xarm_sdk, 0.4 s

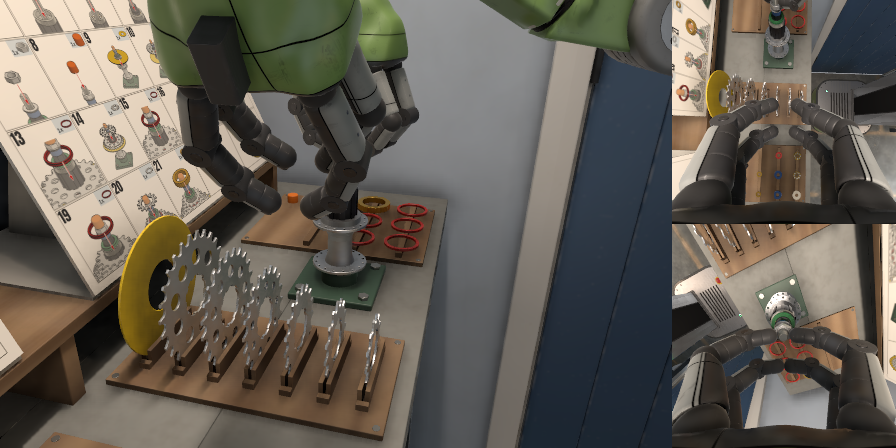R 510 -89 140, 1 0 -100, 93 -36 1, 12, tips 18 -14 130, 18 14 130, -18 7 128, -18 -8 128. L 497 129 190, 0 -53 -85, -100 0 0, 12, tips 18 14 147, 18 -14 146, -18 -14 146, -18 14 146. Base. Camera 397 434 300, 22 -89 -41, -97 -24 2
right.set_servo_cartesian([509.6, -89.0, 139.7, 179.5, 0.0, 68.6])
right.set_gripper_position(78)
right.move_thumb(18.2, -14.0, 130.2)
right.move_index(18.4, 13.5, 130.5)
right.move_middle(-18.4, 7.3, 128.0)
right.move_ring(-18.4, -7.7, 128.0)
left.set_servo_cartesian([497.2, 129.3, 189.6, -179.9, -31.9, -89.9])
left.set_gripper_position(83)
left.move_thumb(18.4, 14.3, 146.5)
left.move_index(18.4, -14.0, 146.3)
left.move_middle(-18.4, -14.1, 146.3)
left.move_ring(-18.4, 14.1, 146.3)
base.move(0.0, 0.0, 0.0)

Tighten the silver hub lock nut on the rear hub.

right.set_servo_cartesian([508.9, -89.0, 138.0, 179.6, 0.1, 66.7])
right.set_gripper_position(126)
right.move_thumb(18.2, -17.7, 130.1)
right.move_index(18.4, 18.3, 130.4)
right.move_middle(-18.4, 12.0, 128.0)
right.move_ring(-18.4, -12.3, 128.0)
left.set_servo_cartesian([497.3, 129.0, 189.7, -179.9, -31.9, -89.9])
left.move_thumb(18.4, 14.2, 146.5)
left.move_index(18.4, -14.2, 146.4)
left.move_middle(-18.4, -14.3, 146.4)
left.move_ring(-18.4, 14.2, 146.4)
base.move(0.0, -0.2, 0.0)
